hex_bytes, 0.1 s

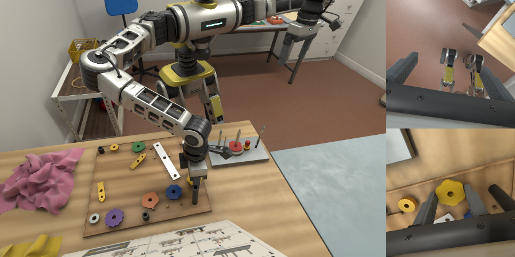R 17 549 332, 0 100 0, 17 0 -99, 48. L 371 316 692, 0 100 0, -84 0 -55, 110. Base. Camera 571, 2 71 71, 100 -2 0

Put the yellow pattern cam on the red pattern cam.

8037FD7F3800800800A79800800800800800800000800800800
